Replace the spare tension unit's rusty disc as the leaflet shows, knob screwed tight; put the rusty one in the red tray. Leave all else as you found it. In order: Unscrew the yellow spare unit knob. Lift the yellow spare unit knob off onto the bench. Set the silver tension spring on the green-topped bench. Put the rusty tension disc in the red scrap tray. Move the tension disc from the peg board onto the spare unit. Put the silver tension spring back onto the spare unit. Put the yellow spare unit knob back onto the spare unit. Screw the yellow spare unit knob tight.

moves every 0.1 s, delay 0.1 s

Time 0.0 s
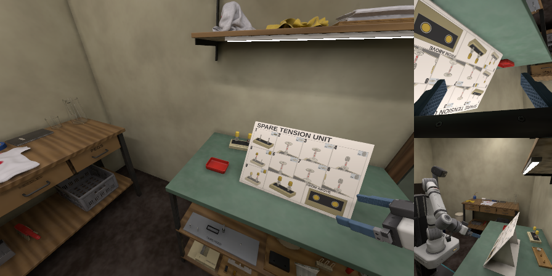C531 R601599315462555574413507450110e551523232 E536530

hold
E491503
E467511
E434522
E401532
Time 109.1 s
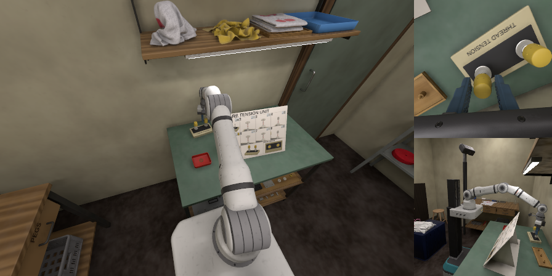C548 R499685453500600500400500507034e512590368 E482548

hold
hold
hold
hold
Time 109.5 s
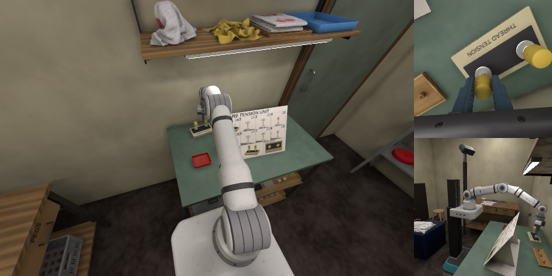C548 R499685453500600500400500507024e512589368 E482548

hold
R500499500500523500500
R500500500500546500500
R500500500500555500500
R500499500501556500500
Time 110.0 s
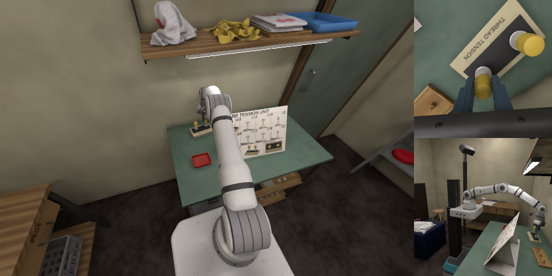C548 R499685453500600500408500539024e512590368 E482548

R500499500501556500500
R500500500500555500500
R500500500500555500500
R500500500501555500500
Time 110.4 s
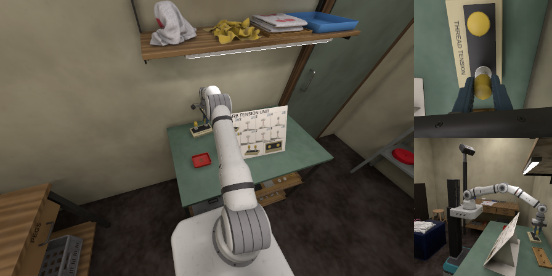C548 R499685453500600500466500594024e512590368 E482548

R500500500501556500500
R500499500500556500500
R500499500500555500500
R500499500500555500500
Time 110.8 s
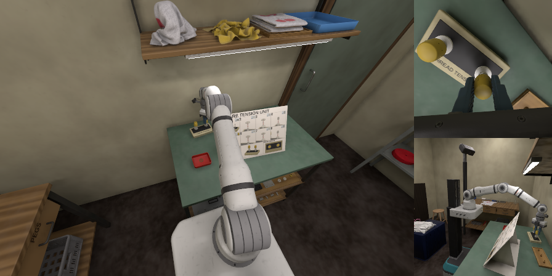C548 R499685453500600500547500588024e512590368 E482548

R500499499500556500500
R500500499500556500500
R500499499500555500500
R500499499500555499500
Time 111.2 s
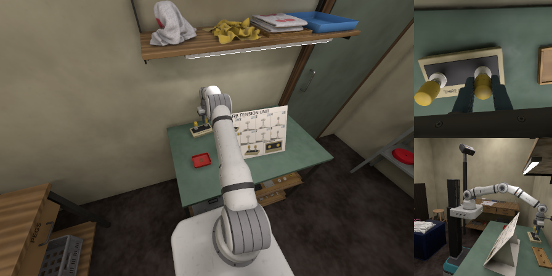C548 R499685453500600500597500526024e512590368 E482548

R500499499500555499500
R500500499500555499500
R500500499500556500500
R499500499500556500500
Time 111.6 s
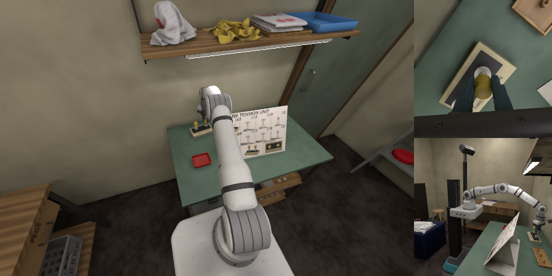C548 R499685453500600500585500447024e512590368 E482548

R499500499500555500500
R499499499500555500500
R499499500500556500500
R499500500500556500500
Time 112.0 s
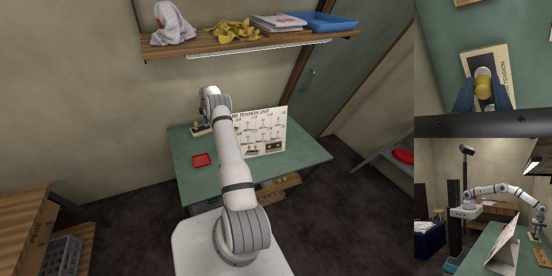C548 R499685453500600500518500402024e512590368 E482548

R499500500500555500500
R499500500500548500510
R499500500500510500500
R499499500500468500500
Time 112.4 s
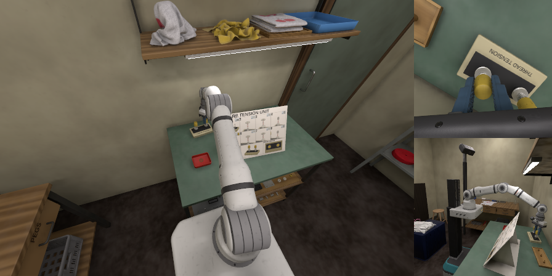C548 R499685453500600500443500418024e512590368 E482548

R500499500500448500500
R501499500500445500500
R501500500500445500500
R500500500500444500500
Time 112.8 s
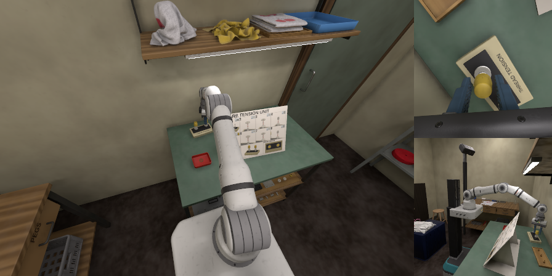C548 R499685453500600500491500400034e512590368 E482548

R500500500500444500500
R500500499500445500500
R500500499500445500500
R500499500500445500500
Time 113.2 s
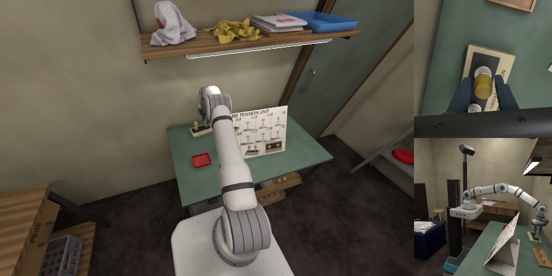C548 R499686453500600500574500433034e512589368 E482548

R500499500500444500500
R500500500500444500500
R500500500500445500500
R500500500500445500500
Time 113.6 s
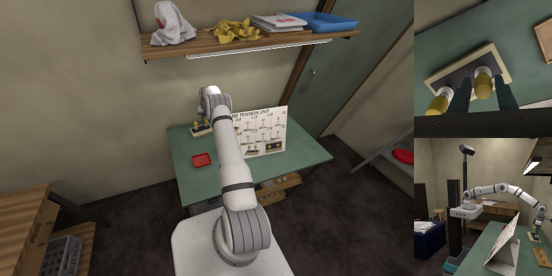C548 R499685453500600501600500510034e512589368 E482548

R500499500500445499500
R500499499500445499500
R500499499499444500500
R500500500499444500500
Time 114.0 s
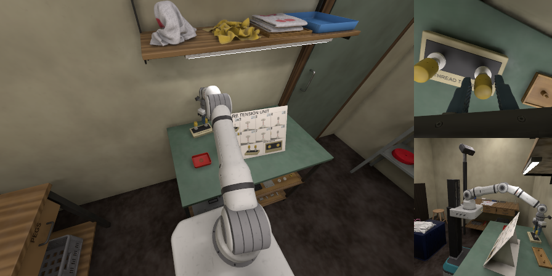C548 R499685453500600500561500579034e512589368 E482548

R500500500500445500500
R500500500500445500500
R500499500500445500500
R500500500500445500500
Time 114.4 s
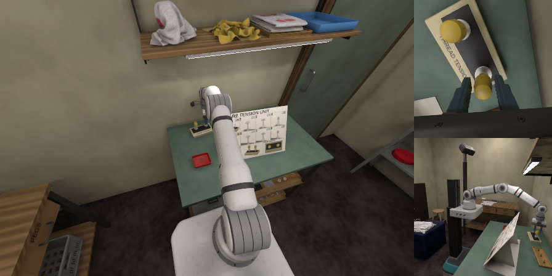C548 R499685453500600500482500598034e512590368 E482548

R500500500500444500500
R500500499500444500500
R500500499500445500500
R500499500500449500500
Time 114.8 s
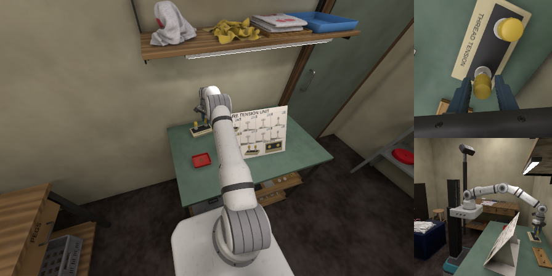C548 R499685453500600500416500554034e512590368 E482548

R500499500500467500500
hold
hold
R501500500500500500466
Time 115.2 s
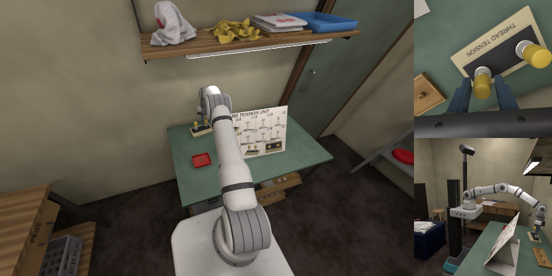C548 R499685453500600500400500507034e511589368 E482548

hold
hold
hold
hold
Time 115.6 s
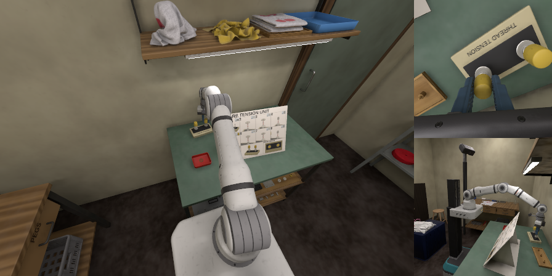C548 R499685453500600500400500507025e512589368 E482548

hold
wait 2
R500499500500523500500
R500499500500546500500
R500499500500555500500
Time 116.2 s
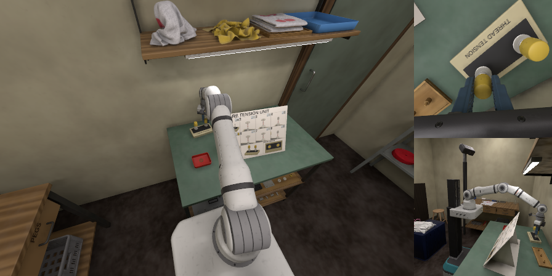C548 R499685453500600500404500529025e512590368 E482548

R500499500500555500500
R500499500500556500500
R500499500500556500500
R500499500501555500500
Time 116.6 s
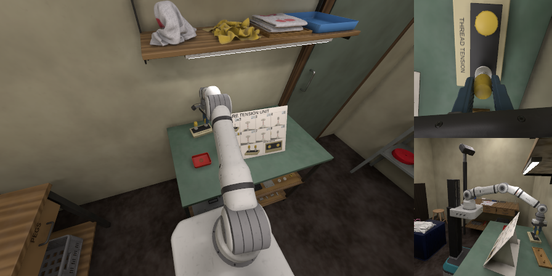C548 R499685453500600500457500590025e512590368 E482548

R500499500501555500500
R500499500500556500500
R500499500500556500500
R500499500501555500500
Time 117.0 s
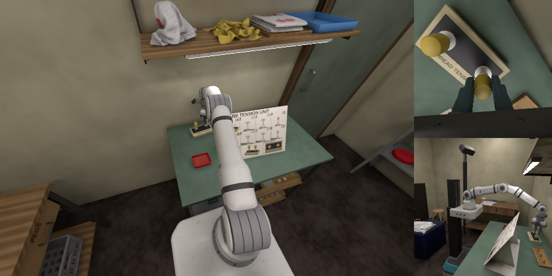C548 R499686453500600500537500593025e512590368 E482548

R500499500501555500500
R500499500500555500500
R500499500500555500500
R500499500500556499500
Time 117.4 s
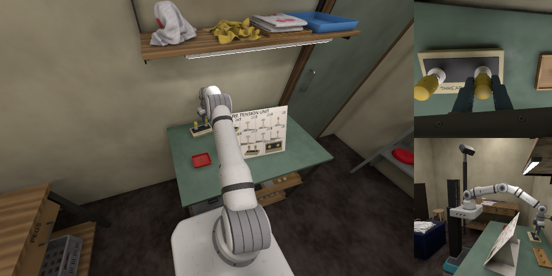C548 R499686453500600500593500536025e512590368 E482548

R500499500500556499500
R500499500500555500500
R500499500500555500500
R500500500500556500500
